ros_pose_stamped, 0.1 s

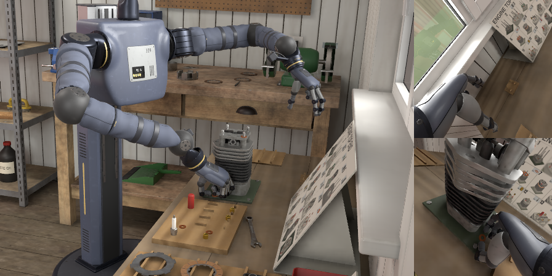R 506 -63 -11, -15 17 -97, 75 66 0, 12, tips 17 28 106, 18 66 107, 6 44 74, -10 40 66, -21 39 60. L 555 331 208, -1 0 -100, -100 4 1, 94, tips 15 8 124, 24 -101 125, 6 -101 125, -10 -41 66, -21 -39 60. Base. Camera 1395 -1182 608, -61 74 -29, 76 65 4
right_pose: {position: {x: 0.5057, y: -0.0630, z: -0.0106}, orientation: {x: -0.407, y: -0.906, z: -0.049, w: 0.103}}
right_gripper: {position: 0.0123}
right_thumb: {thumb_x: 0.0173, thumb_y: 0.0278, thumb_z: 0.1060}
right_index: {index_x: 0.0177, index_y: 0.0662, index_z: 0.1074}
right_middle: {middle_x: 0.0061, middle_y: 0.0440, middle_z: 0.0737}
right_ring: {ring_x: -0.0097, ring_y: 0.0405, ring_z: 0.0657}
right_little: {little_x: -0.0210, little_y: 0.0388, little_z: 0.0599}
left_pose: {position: {x: 0.5546, y: 0.3314, z: 0.2076}, orientation: {x: 0.693, y: -0.721, z: -0.001, w: 0.004}}
left_gripper: {position: 0.0939}
left_thumb: {thumb_x: 0.0152, thumb_y: 0.0076, thumb_z: 0.1244}
left_index: {index_x: 0.0242, index_y: -0.1011, index_z: 0.1253}
left_middle: {middle_x: 0.0064, middle_y: -0.1015, middle_z: 0.1253}
left_ring: {ring_x: -0.0102, ring_y: -0.0407, ring_z: 0.0664}
left_little: {little_x: -0.0213, little_y: -0.0394, little_z: 0.0596}
base: {forward: 0.0000, left: 0.0000, turn_left: 0.000}

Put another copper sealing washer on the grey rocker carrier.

right_pose: {position: {x: 0.5058, y: -0.0632, z: -0.0114}, orientation: {x: -0.407, y: -0.906, z: -0.049, w: 0.103}}
right_gripper: {position: 0.0055}
right_thumb: {thumb_x: 0.0173, thumb_y: 0.0324, thumb_z: 0.1060}
right_index: {index_x: 0.0177, index_y: 0.0612, index_z: 0.1074}
right_middle: {middle_x: 0.0066, middle_y: 0.0441, middle_z: 0.0731}
right_little: {little_x: -0.0216, little_y: 0.0387, little_z: 0.0599}
left_pose: {position: {x: 0.5548, y: 0.3314, z: 0.2076}, orientation: {x: 0.693, y: -0.721, z: -0.001, w: 0.004}}
left_thumb: {thumb_x: 0.0153, thumb_y: 0.0071, thumb_z: 0.1244}
left_index: {index_x: 0.0241, index_y: -0.1008, index_z: 0.1252}
left_middle: {middle_x: 0.0064, middle_y: -0.1008, middle_z: 0.1253}
left_little: {little_x: -0.0208, little_y: -0.0391, little_z: 0.0593}
